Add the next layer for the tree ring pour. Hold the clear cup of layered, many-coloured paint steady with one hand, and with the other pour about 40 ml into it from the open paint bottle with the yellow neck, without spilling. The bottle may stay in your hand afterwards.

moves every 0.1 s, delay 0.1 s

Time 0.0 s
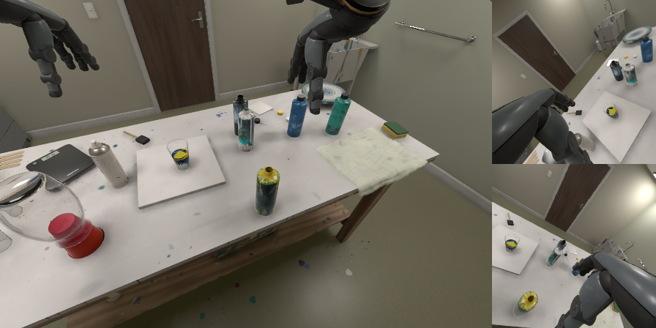C545 R530545337500600499494501600096t517487622i529606624m506607625r482607621e609532285 L422541345501600500507499400096t517513622i529394623m506393625r482393621e380547262

hold
R500507500501501502500 L502506502501498499500
R499519501502503506500 L504515504503495497500
R499531503503504511500 L506525507505492495500
R500540504504504514500 L507534510506489494500
R502546504505504515500 L508541512507488492500
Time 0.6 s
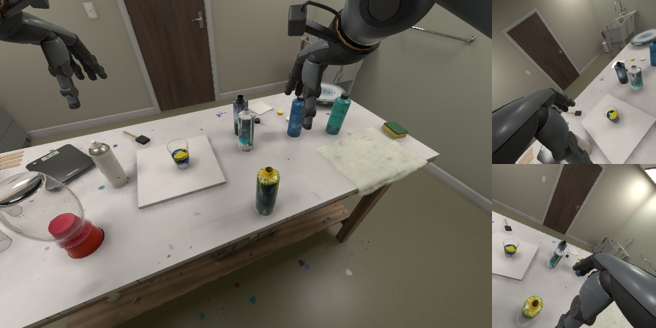C545 R529555338489599503499496600096t517487622i529606623m506607625r482607621e613535281 L424549348506600505516504401096t517513622i529394623m506393625r482393621e379550259

R502550504505504516500 L508545513508488491500
R502551504505503517500 L507547513509488491500
R503550504504502517500 L505549514509489491500
R505549504503501517500 L504550514509489490500
R505549505503500518500 L505550515509489490500
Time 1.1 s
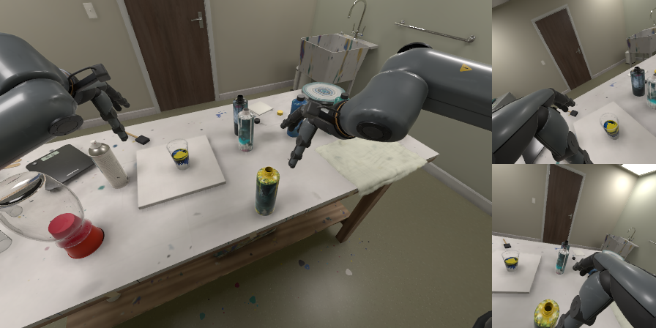C545 R530582341460591513506489599096t517487622i529606623m506607625r482607621e623540265 L428574356520595523540514409096t517513622i529394623m506393625r482393621e377562253

R505547505503500518500 L505549515509490490500
R505544504502499518500 L504547515510490489500
R506541504501499518500 L503545514510491488500
R506539504501498518500 L504543514510491488500e514538493
R505536503500498517500 L504540514509491488500
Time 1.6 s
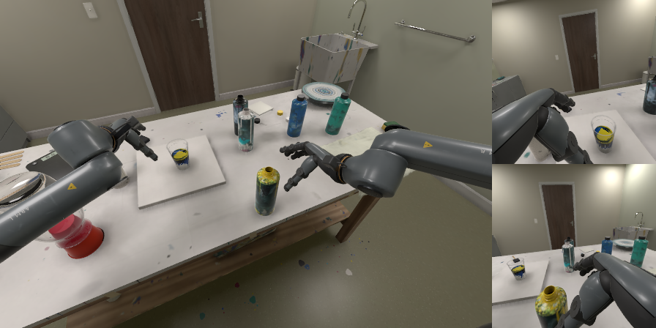C545 R532606343432572515509488599096t517487622i529606623m506607625r482607621e626546258 L430599365533584544560518422096t517513622i529394623m506393625r482393621e381582249

R504532503499497517500 L504537514509492488500
R504529504499497518500 L504533513510492487500
R504525504499497518500 L504531512509492487500
R502522502498497517500e496518510 L504527512509493487500
R501518502497496517500 L504522511509493486500e526528495
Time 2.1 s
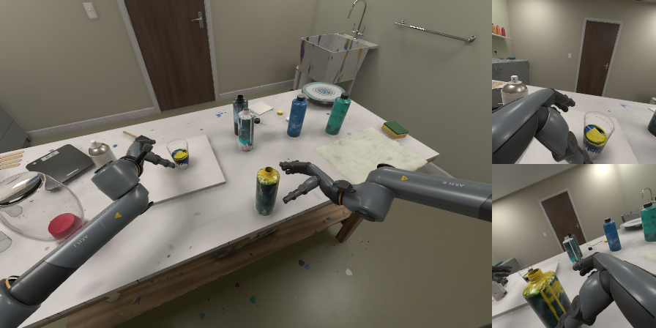C545 R533621344412546510507492599096t517487622i529606623m506607625r482607621e625556261 L432617373542566562575513435096t517513622i529394623m506393625r482393621e392603246

R501515501497496516500 L504518510508494486500
R500510502497497515500 L504514509507494487500
R499507501496497513500 L504510507506495489500
R499505501497497510500 L504507505504497491500
R499502500498499506500 L502502503503498494500
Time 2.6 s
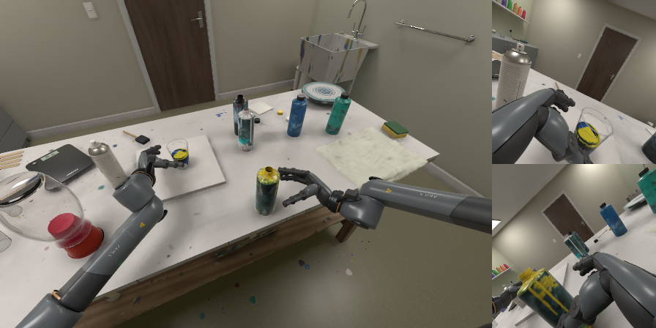C545 R533627345402520502501499600096t517487622i529606623m506607625r482607621e623565267 L434625378548546575583502445096t517513622i529394623m506393625r482393621e406616244

hold
R500499500500500500500 L500500500
hold
R500500500 Lm500501500r500501500
R494501500t500504501i500496501m500495500r500495500 L501502504t500496501i500504501m500505500r500505500
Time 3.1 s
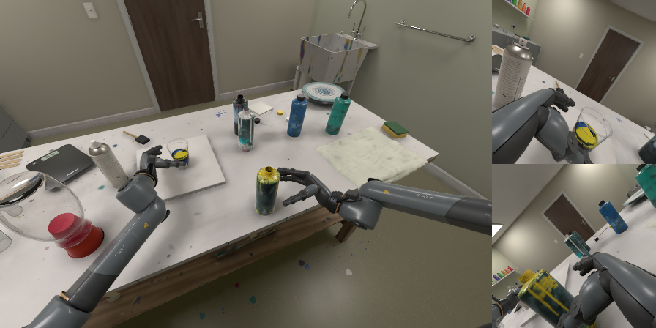C545 R532627345401517501501500600096t517487622i529606623m506607625r482607621e622567268 L434625379549543576584500446096t517513622i529394623m506393625r482393621e410618244

R485501499 L502505511
R476502498i500496501m500495500r500495500 L504509519i500504501m500505500r500505500e508499517
R469504499t500506501i499494500m500495500r500495500 L507512524t500494501i499506500m500505500r500505500e512499522
R470504500t500508501m500495500r500495500 L508511523t500492501m500505500r500505500e514501521
R477504500i500495500m500495500r500495500 L508509517i500505500m500505500r500505500e513502516
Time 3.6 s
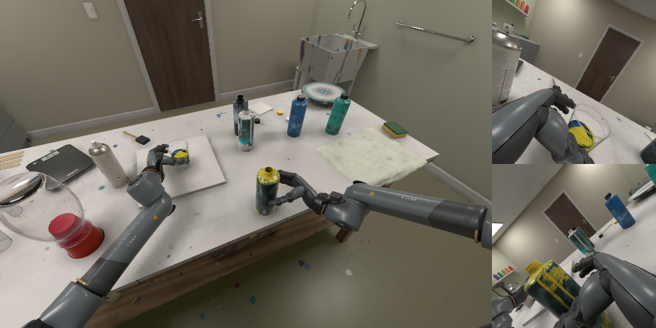C545 R521628344401517500501500600089t517494623i528598625m506600625r483599621e620572270 L437630387549543576584500446089t517506623i528402625m506400625r483401621e413618250

R486502499t500505500i500495500m500495500r500495500 L506505509t500495500i500505500m500505500r500505500e508501509
Rt500499500i499494500m500495500r500495500 L503501503t500499500i499506500m500505500r500505500
Rm500495500r500495500 Lt500502500m500505500r500505500
Ri500495500m500495500r500495500 L499500500i500505500m500505500r500505500
Ri499495500m500495500r500495500 Li499505500m500505500r500505500
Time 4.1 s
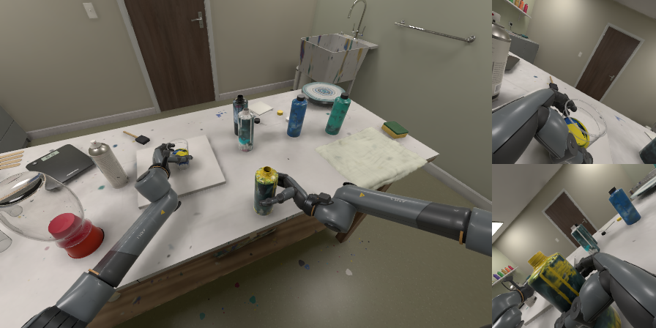C545 R516629344401517501501500600078t517496624i528591625m506592625r483592621e618576271 L439631391549543576584500446077t517502624i528409625m506408624r483408621e417618255

Ri499495500m500495500r500495500 Li499505500m500505500r500505500
Ri500495500m500495500r500495500 Lt500501500i500505500m500505500r500505500
Ri500495500m500495500r500495500 Li500505500m500505500r500505500
Ri500495500m500495500r500495500 Li500505500m500505500r500505500
Ri500495500m500495500r500495500 Li500505500m500505500r500505500
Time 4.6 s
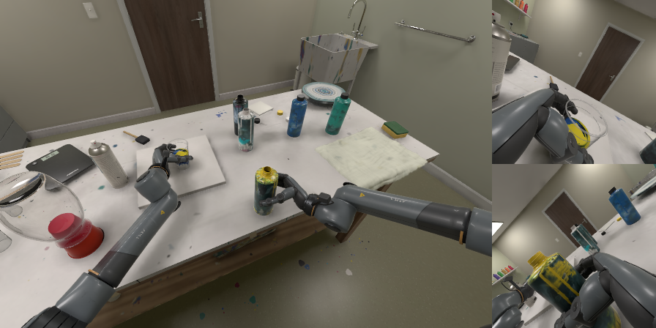C545 R516629344401517501501500600071t517496624i527583625m506585625r484584621e618576271 L439632391549543576584500446071t517504624i527417625m506416625r484416621e417618255

Ri500495500m500495500r500495500 Li500505500m500505500r500505500
Ri500495500m500495500r500495500 Li500505500m500505500r500505500
Ri500495500m500495500r500495500 Li500505500m500505500r500505500
Ri500495500m500495500r500495500 Li500505500m500505500r500505500
Ri500495500m500495500r500498500 Li500505500m500505500r500505500
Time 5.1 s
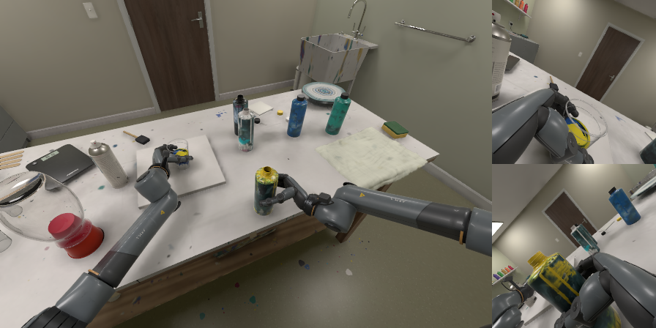C545 R516629344401517501501500600064t517496624i526575625m506577625r485577621e618576271 L439632391549543576584500446064t517504624i526425625m506423625r485423621e417618255

Ri500495500m500495500r500501500 Li500505500m500505500r500505500
Ri500499500m500499500r500499500 Li500505500m500505500r500505500
Rt500506501i500499500 Li500499500m500505500r500505500
Rt500508501i500498499r500499500 Li500501500m500501500r501506500
Rt500508501i500497499m500498499r500499500 Lt500494501i500502499
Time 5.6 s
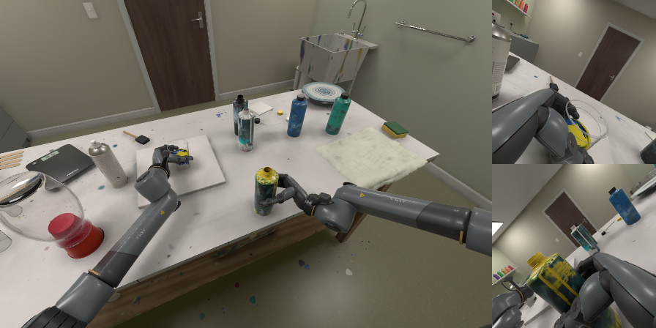C545 R516629344401517501501500600061t517496624i526573625m506575625r485576621e618576271 L439632391549543576584500446060t517505624i526429625m506429625r485431621e417618255

Ri500496499 Lt500493501i500504499
Rm500497499r500498500 Lt500493501m500501499r500501500
Rt500504501 Li500503500
Li500504500r500502499
hold
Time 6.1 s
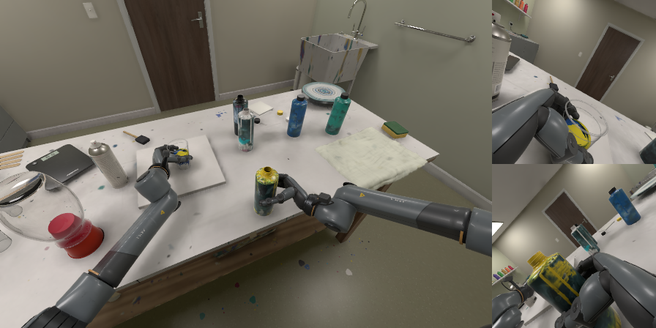C545 R516629344401517501501500600060t517497624i526573624m506575624r485576621e618576271 L439632391549543576584500446056t517502624i526430625m506429624r486433621e417618255

Lt499496501
R497495501500501497500t500512501i500494499m500497499r500497499 Li500503499
R494486502500502493500t500520501i499490498m500495499
R486481504501502489500t501521501i499489498m500494499r500496499
R478481506501503485500i499488498m500493499
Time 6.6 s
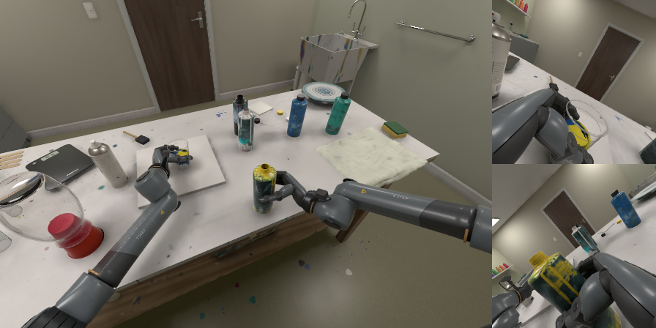C545 R514626345403524503503500600057t517500624i526572624m506575625r485576621e618575271 L439632391549543576584500446056t517503624i526431624m506429624r486433621e417618254

R472483509501503483500t501517501m500492498
R469487512501502482500
R468489515502502481500
R468491517502503481500
R467491519501503481500
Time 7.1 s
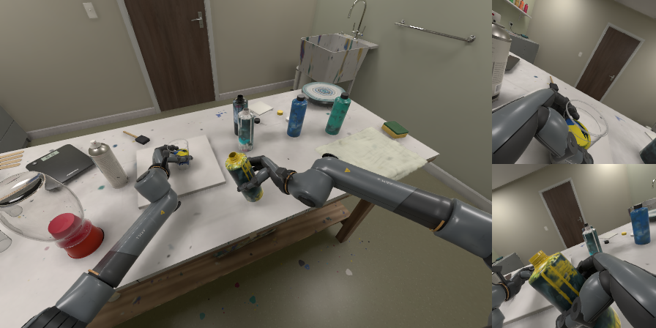C545 R499620352416554507506496600056t517501624i526572625m506574625r485576621e613583275 L439632391549543576584500446056t517503624i526431624m506429624r486433621e417618255

R467492521501502481500
R467494523502502481500
R468494524502502481500
R469494526502502481500
R470494528502502481500
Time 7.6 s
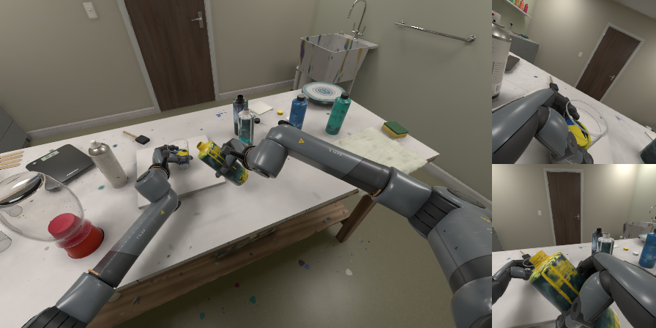C545 R482617365440579512507491599056t517501624i526572625m506574625r485576621e593585294 L439632391549543576584500446056t517503624i526431624m506429624r486433621e417618254

R472495530502501481500
R473495532503501481500
R475495533503501482500
R478494533502501483500
R483495530502501485500
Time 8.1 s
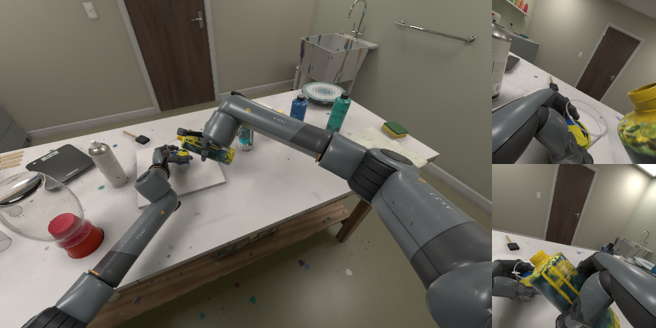C545 R469615382471594516505485599056t517501624i526572625m506574625r485576621e565574309 L439632391549543576584500446056t517503624i526431624m506429624r486433621e417618254

R488497524502501489500
R493498516501500493500
R498498507501500497500
R501499502
hold
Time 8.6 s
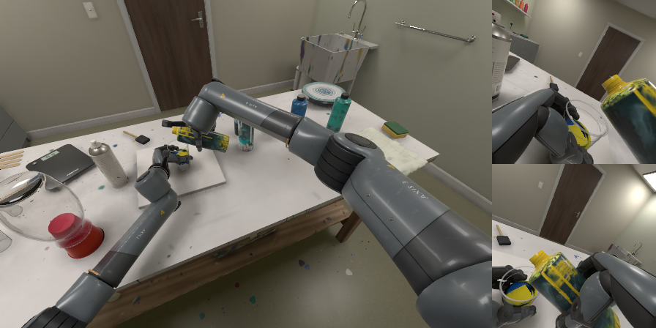C545 R465614391486597518504483598056t517501624i526572625m506574625r485575621e548567311 L439632391549543576584500446056t517503624i526431624m506429624r486433621e417618254

hold
hold
hold
hold
hold
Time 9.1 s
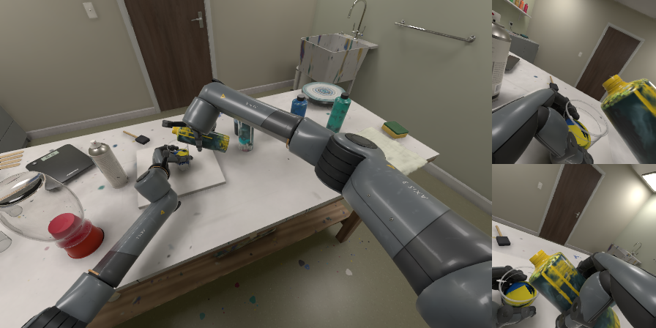C545 R465614391485597518504482598056t517501624i526572625m506574625r485575621e548567311 L439632391549543576584500446056t517503624i526431624m506429624r486433621e417618255

hold
hold
hold
hold
R506492495500499494500
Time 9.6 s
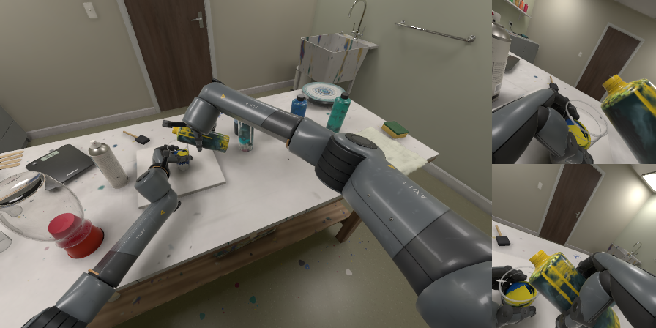C545 R465614391485597518504482598056t517501624i526572625m506574625r485575621e548567311 L439632391549543576584500446056t517503624i526431624m506429624r486433621e417618255

R510486491501499488500 Li500502500r500501500
R507486493501499485500
R502492497500499485500e482481501
R498494499500500486500e479479499
R497494500500500486500e477482497
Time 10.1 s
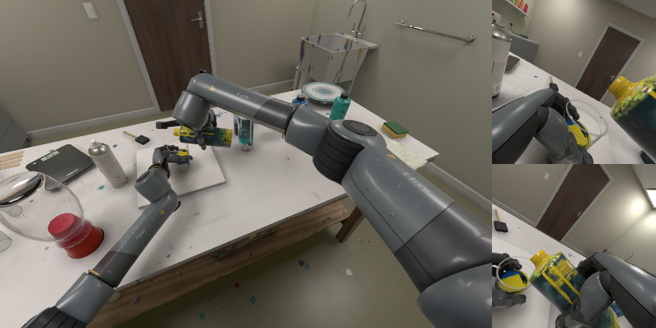C545 R468610389507598519498481598056t518501624i526572625m506574625r485575621e545561312 L439632391549543576584500446056t517502624i526430625m506429624r486433621e417618255

R497493499500500485500e474484495
R497493499500500486500e474485494
R498493499501500489500e479489494
R498494499501500492500
R499497500500500495500
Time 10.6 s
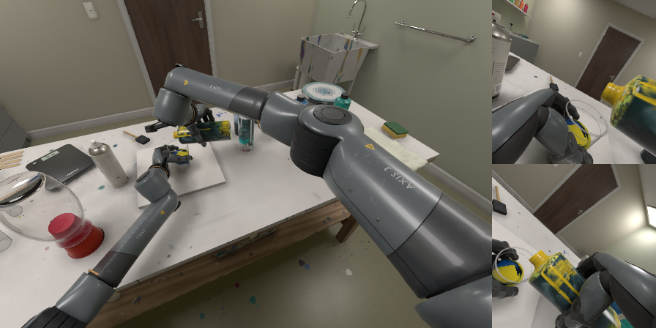C545 R468606389529594519494482598056t518501624i526572625m506574625r485575621e533553310 L439632391549543576584500446056t517502624i526430625m506429624r486433621e417618255

hold
hold
R500499499t499517501i499488497
hold
hold
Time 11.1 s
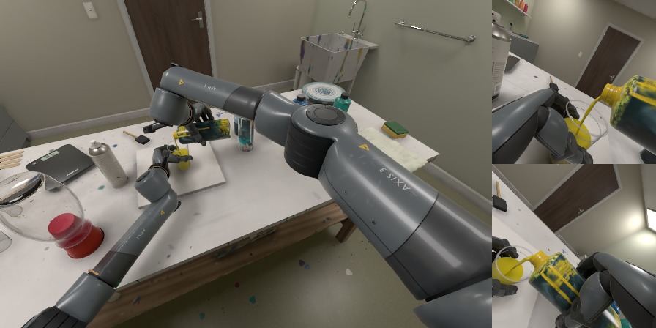C545 R468606389532593519493482598056t517501624i526572625m506574625r485575621e530552309 L439632391549543576584500446056t517502624i526430625m506429624r486433621e417618254

hold
hold
hold
hold
R500499500500500501500
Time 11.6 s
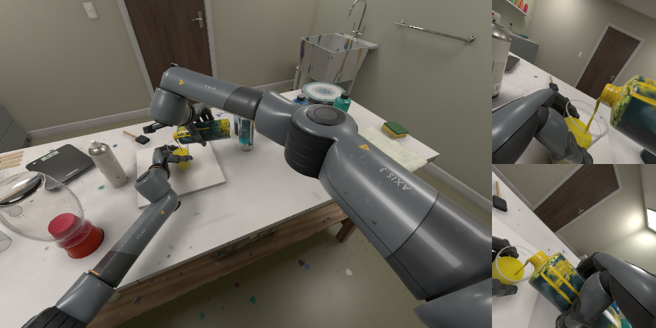C545 R468606389532593519493482598056t517500624i526572625m506574625r485575621e530552309 L439632391549543576584500446056t517502624i526430625m506429624r486433621e417618254

hold
hold
hold
hold
hold
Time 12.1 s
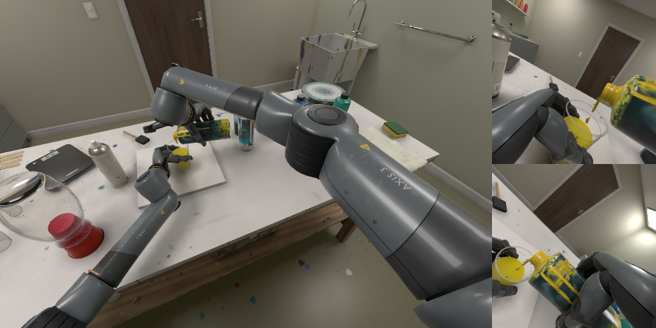C545 R468606389531593519493482598056t517500624i526572625m506574625r485575621e530552309 L439632391549543576584500446056t517502624i526430625m506429624r486433621e417618254

hold
hold
hold
hold
hold
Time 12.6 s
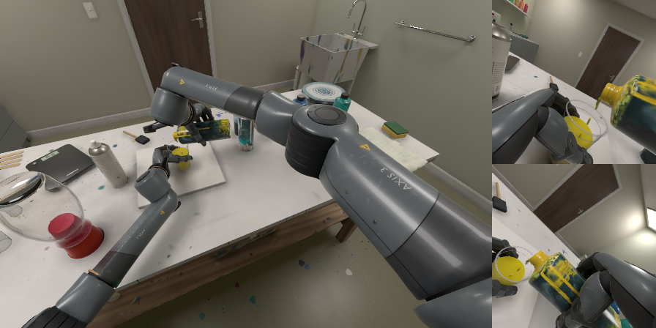C545 R468606389531593519493482598056t517500624i526572625m506574625r485575621e530552309 L439632391549543576584500446056t517502624i526430625m506429624r486433621e417618254

hold
R500498499500500499500
R500498500500500498500
R499498500500500498500
R499498500500500498500
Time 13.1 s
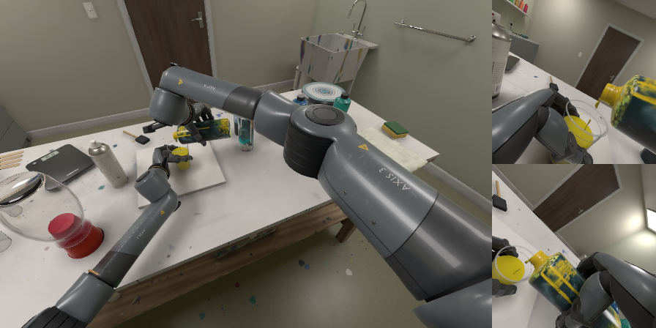C545 R468606389533592519493482598056t517500624i526572625m506574625r485575621e530552309 L439632391549543576584500446056t517502624i526430625m506429624r486433621e417618254

hold
hold
R500499499
hold
hold
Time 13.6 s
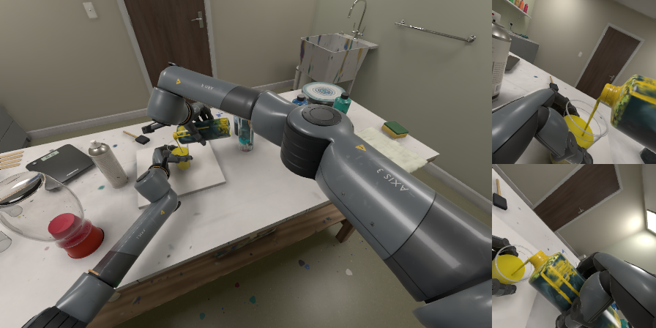C545 R467605389534592519493482598056t517500624i526572625m506574625r485575621e528552308 L439632391549543576584500446056t517502624i526430625m506429624r486433621e417618254

hold
hold
hold
hold
hold
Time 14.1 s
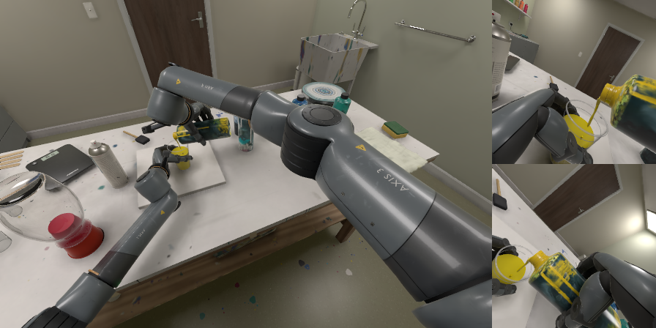C545 R467605389534592519493482598056t517500624i526572625m506574625r485575621e528552308 L439632391549543576584500446056t517502624i526430625m506429624r486433621e417618254

hold
R500499500500500499500
hold
R501502499500500505500
R503505500500500512500
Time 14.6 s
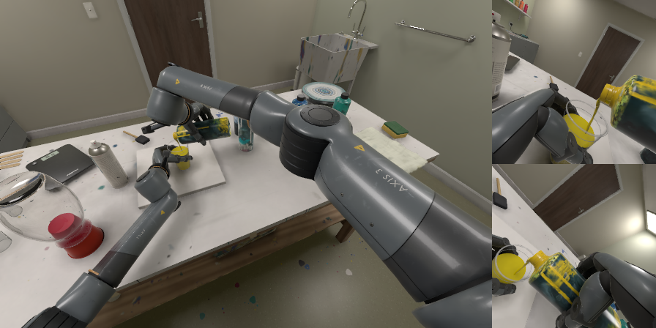C545 R467605389535592519493482598056t517500624i526572625m506574625r485575621e528552308 L439632391549543576584500446056t517502624i526430625m506429624r486433621e417618254

R505507500499500516500
R505507500499500517500
R503506500500500517500
R501505500500500516500
R501504499499500516500
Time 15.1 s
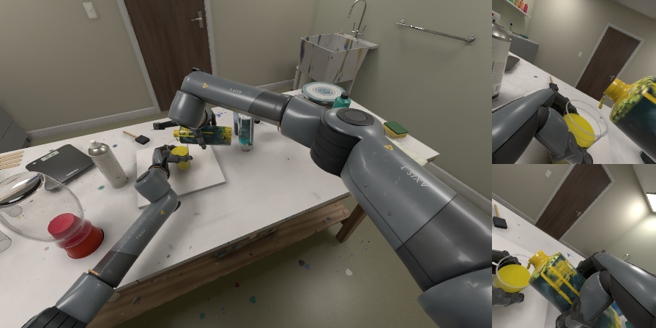C545 R468610389506598519498481598056t517500624i526572625m506574625r485575621e542555312 L439632391549543576584500446056t516502624i526430625m506429624r486433621e417618254

R501504499499500515500
R501502500499500509500
R500500500
R499499500500500501500
hold
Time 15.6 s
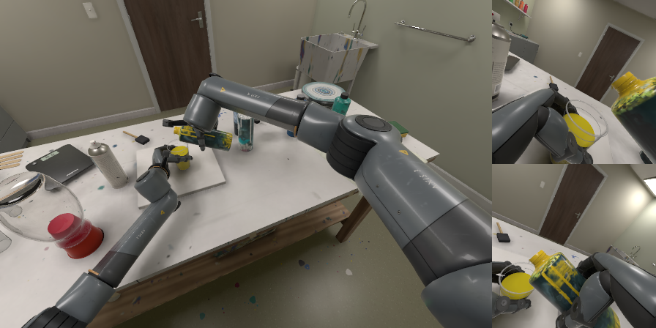C545 R467611389489598518501482598056t517500624i526572625m506574625r485575621e551559313 L439632391549543576584500446056t516502624i526430625m506429624r486433621e417618254

hold
hold
R500499500500500499500
hold
R500499499
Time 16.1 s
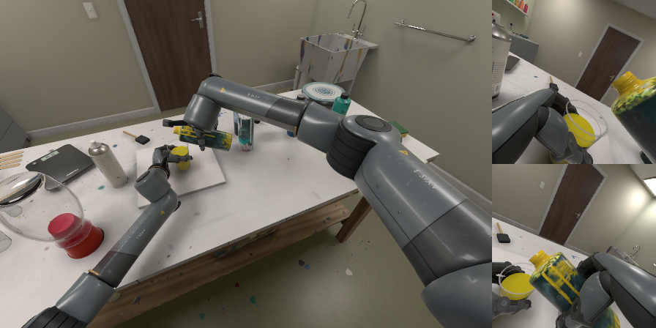C545 R467611389489598518501482598056t517500624i526572625m506574625r485575621e551559313 L439632391549543576584500446056t516502624i526430625m506429624r486433621e417618254

hold
hold
R500497500500500492500
R500495500500500485500
R498493499501500482500
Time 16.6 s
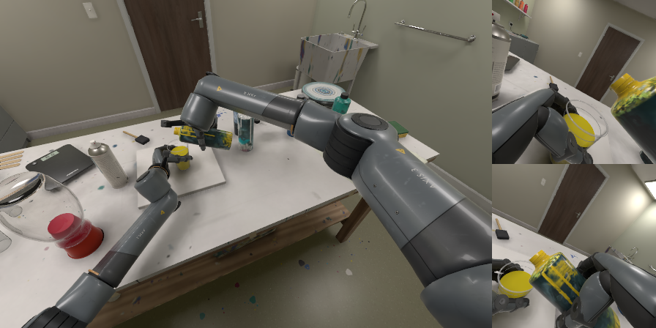C545 R468611389497598518500482598056t517500624i526572625m506574625r485575621e549558313 L439632391549543576584500446056t516502624i526430625m506429624r486432621e417618254

R497493499501500482500
R497491499501500482500
R497491499501500482500
R497492499500500486500
R498494499500500491500
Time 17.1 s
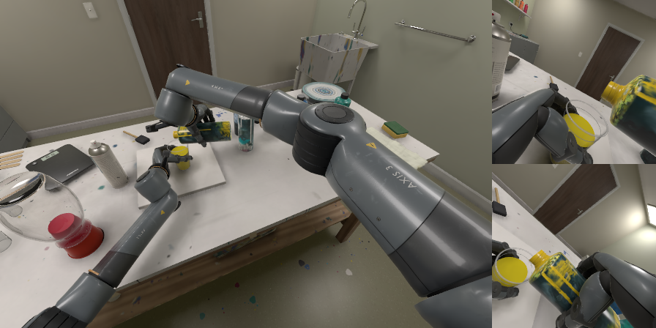C545 R468607389529594519494482598056t517500624i526572625m506574625r485575621e533552310 L439632391549543576584500446056t516502624i526430625m506429624r486433621e417618254

hold
hold
hold
R500500500500500501500
R501503500500500507500
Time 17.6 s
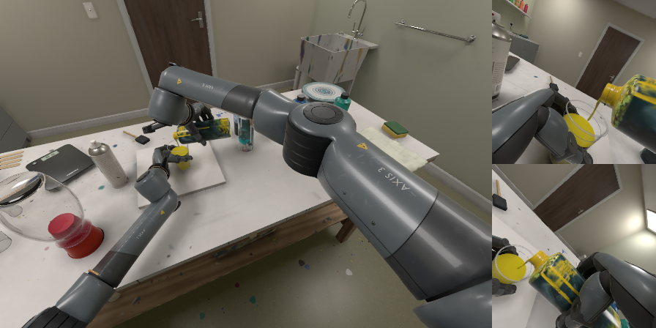C545 R468606389533592519493482598056t517500624i526572625m506574625r485575621e529551308 L439632391549543576584500446056t516502624i526430625m506429624r486432621e417618254

R503506500500500513500
R505507500499500515500
R504506500499500515500e529511506
R502504500499500515500 Le500500500
R501504499500500515500
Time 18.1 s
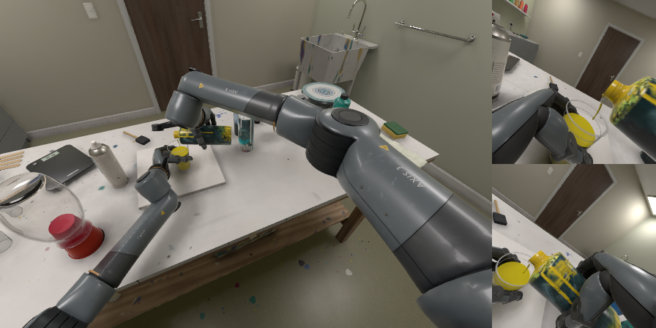C545 R468610389511598519497482598056t517500624i526572625m506574625r485575621e540555311 L439633391549543576584500446056t516502624i526430625m506429624r486433621e417619254

R500505499500500515500
R500503500499500514500
R500502500499500509500
hold
hold
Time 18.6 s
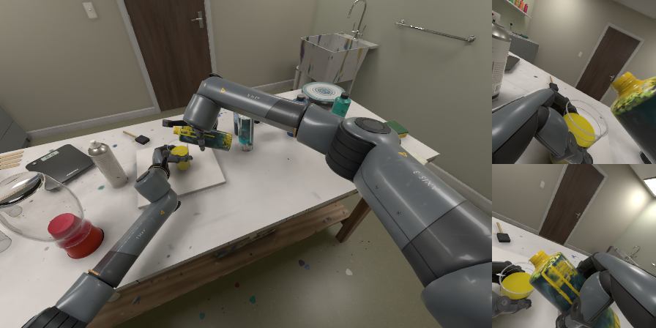C545 R467611389489598518501482598056t517500624i526572625m506574625r485575621e551560312 L439632391549543576584500446056t516502624i526430625m506429624r486432621e417618254

hold
hold
hold
hold
hold
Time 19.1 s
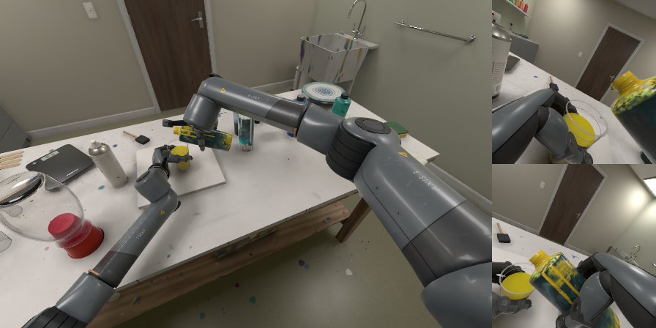C545 R467611389489598518501482598056t517500624i526572625m506574625r485575621e551560313 L439632391549543576584500446056t516502624i526430625m506429624r486432621e417618254

hold
hold
R502498500500500504500
R503497500500500509500t500517501r500497500 Lt500499500i500495501m500494501r499493501
R505497500500501513500 Lt500505499i502482502m500483502r498480503
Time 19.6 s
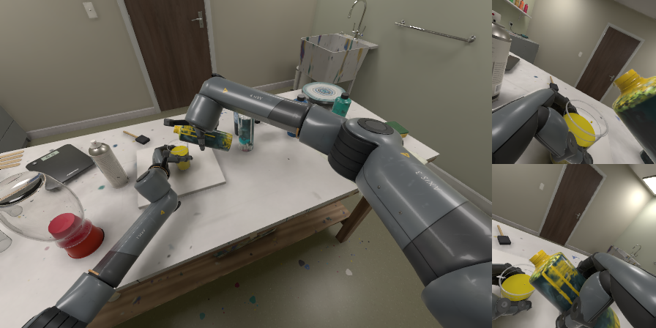C545 R468611389485597518502482598056t517500624i526572625m506574625r485575621e553560313 L439632391549543576584500446056t516502624i526430625m506429624r486432621e417618255

R505497501500501515500 Lt500510498i503470500m500468501r498472502
R504499501500501516500 Lt501511498i503470498m500472500r497469498
R503500502500501517500 Lm500480498r498479497
R503501502500501517500 L498497496
R503501502500501517500 L495495492t500501500
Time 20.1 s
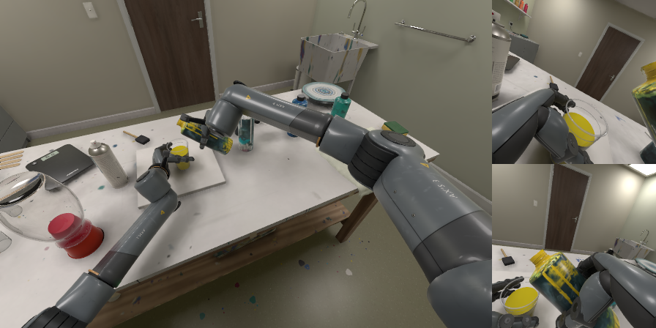C545 R469610390458589519509483598056t517501624i526572625m506574625r485576621e563566311 L439632390549543576584500446096t517513622i529396624m506395625r482395622e417618254

R503501501500501517500 L491492485
R504502500500501518500 L488490480r500499500
R505502499500501518500 L486487477
R507501499500501517500 L486486475e481494478
R507501499501501517500 L487487477e481493479
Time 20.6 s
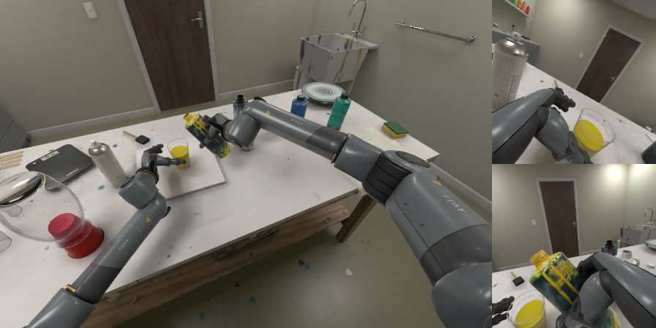C545 R470611390432570520516487598056t517501624i526572625m506574625r485576621e572574308 L433626381548543576584500446096t517513622i529396624m506393624r482393621e411618247

R507502499500501517500 L488489480
R506504499500501517500 L491492485
R506503499500501518500 L494495490
R506505498500501518500 L497497495
R507505498500501517500
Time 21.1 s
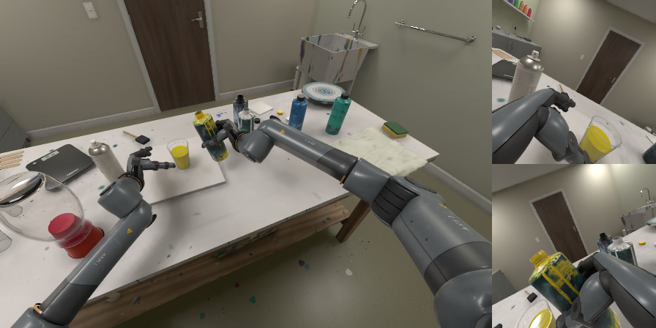C545 R472612390413544522521493598056t517500624i526572625m506574625r485576621e578585301 L428621373548543576584500446096t517513622i529396624m506393624r482393621e404615238

R507506498500501516500
R506506499499501515500t502516501r500496499
R504505499499501512500 L500500500
R503503499500501509500
R502501499500501505500
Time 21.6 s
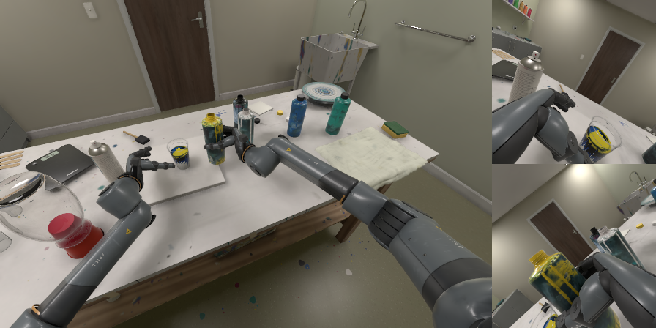C545 R475614389405520523524499597056t518500624i526572625m506574625r485575621e579596295 L427621373549543576584500446096t517513622i529396624m506393624r482393621e403615237

hold
hold
R500500500500500500500
hold
hold
